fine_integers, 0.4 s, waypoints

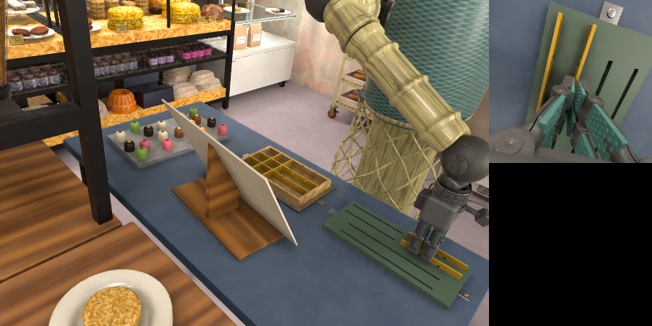R 733 266 34, 0 0 -100, 99 -13 0, 3. Camera 1456 272 586, -69 -48 -54, -61 78 10
73265,26578,3395,-23558,-20733,-27,333

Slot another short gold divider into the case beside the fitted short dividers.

73193,26226,6587,-23681,-20609,14,1
